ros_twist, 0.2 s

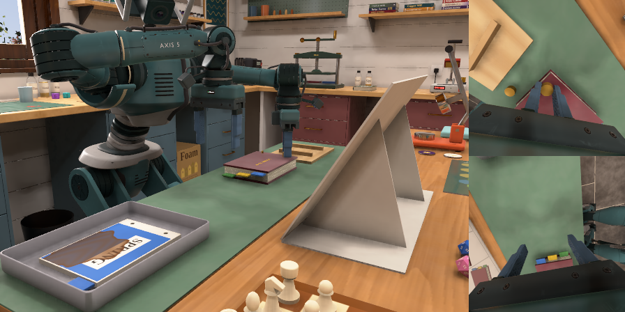R 417 -231 122, 0 1 -100, -100 1 0, 80. L 466 50 48, 1 0 -100, 49 -87 0, 23. Base. Camera 871 -941 291, -49 84 -23, 86 50 1

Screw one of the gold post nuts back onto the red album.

right_twist: {linear: {x: 0.000, y: 0.000, z: 0.000}, angular: {x: 0.00, y: 0.00, z: 0.00}}
right_gripper: {position: 0.080}
left_twist: {linear: {x: 0.000, y: 0.000, z: 0.000}, angular: {x: 0.00, y: 0.00, z: -0.02}}
left_gripper: {position: 0.017}
cmd_vel: {linear: {x: 0.000, y: 0.000}, angular: {z: 0.00}}
